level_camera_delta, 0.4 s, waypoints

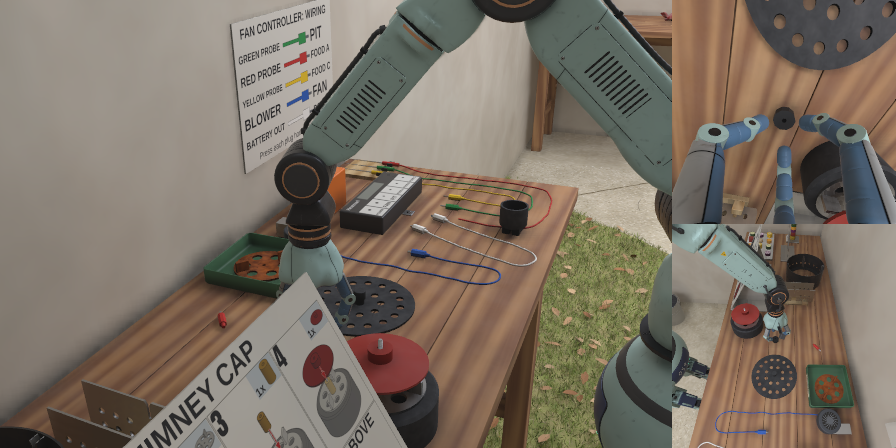R -52 563 838, -1 100 0, 79 1 -61, 40, tips 0 -28 147, 24 14 146, -24 14 146. Base. Camera 618, -2 42 91, 100 4 0

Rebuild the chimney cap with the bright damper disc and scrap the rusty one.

R500532501500500500494t500505500i496497500m504497500
